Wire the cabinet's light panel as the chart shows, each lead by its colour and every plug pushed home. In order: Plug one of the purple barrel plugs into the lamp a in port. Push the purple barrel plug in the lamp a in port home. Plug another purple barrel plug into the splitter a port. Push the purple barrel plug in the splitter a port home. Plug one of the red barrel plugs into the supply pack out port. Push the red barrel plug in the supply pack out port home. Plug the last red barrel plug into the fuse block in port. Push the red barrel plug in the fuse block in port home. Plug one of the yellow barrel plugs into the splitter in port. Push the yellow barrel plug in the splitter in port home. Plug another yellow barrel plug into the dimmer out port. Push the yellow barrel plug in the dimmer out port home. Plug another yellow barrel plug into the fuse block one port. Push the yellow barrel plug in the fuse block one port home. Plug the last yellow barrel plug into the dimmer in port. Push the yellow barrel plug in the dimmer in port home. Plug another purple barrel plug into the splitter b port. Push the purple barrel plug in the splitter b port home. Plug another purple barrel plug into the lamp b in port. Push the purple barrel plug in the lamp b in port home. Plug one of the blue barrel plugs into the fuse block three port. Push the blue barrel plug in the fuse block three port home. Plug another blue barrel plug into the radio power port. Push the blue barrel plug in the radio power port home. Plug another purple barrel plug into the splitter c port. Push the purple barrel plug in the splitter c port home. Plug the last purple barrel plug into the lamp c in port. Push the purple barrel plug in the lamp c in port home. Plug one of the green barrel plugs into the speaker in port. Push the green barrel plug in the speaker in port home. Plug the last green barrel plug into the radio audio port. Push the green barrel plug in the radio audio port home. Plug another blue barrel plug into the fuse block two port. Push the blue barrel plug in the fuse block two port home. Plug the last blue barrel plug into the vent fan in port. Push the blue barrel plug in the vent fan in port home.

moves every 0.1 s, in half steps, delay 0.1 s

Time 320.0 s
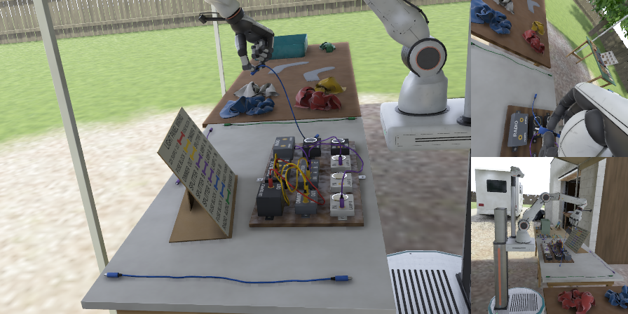C521 R512590676508597475570512571000t525553654i526579657m509563589r486561579l469560572e589512655

R528582440483508480500
R524590445484510482500
R521594450484512482500
R517594453486514481500
R516592454487514482500
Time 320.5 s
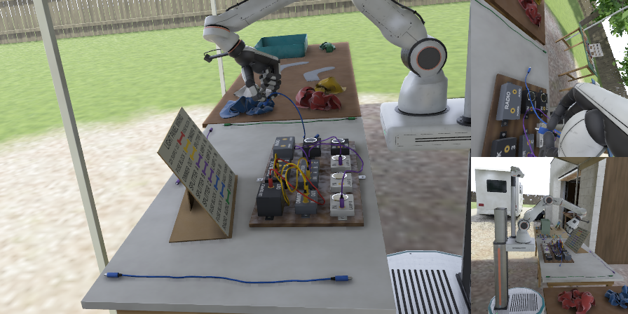C521 R518611661521590462577509564000t525553654i526579657m509563589r486561579l469560572e581519654

R516592454488514484500
R515586459489514485500
R514578465491512487500
R513572473493510490500
R512566479495508494500
